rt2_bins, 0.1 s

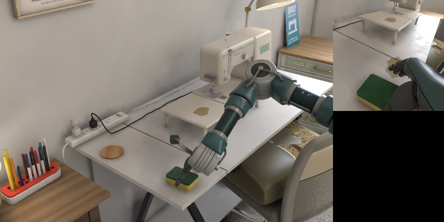R 532 -363 50, 40 -31 -86, -52 -85 7, 96, tips 15 -12 123, 21 106 124, 4 106 125, -13 107 122, -28 104 102. Camera 646 705 833, -5 -89 -46, -100 6 -2

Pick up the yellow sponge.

0 130 126 124 128 128 128 0 128 128 128 128 128 128 128 128 128 128 128 128 128 128 128
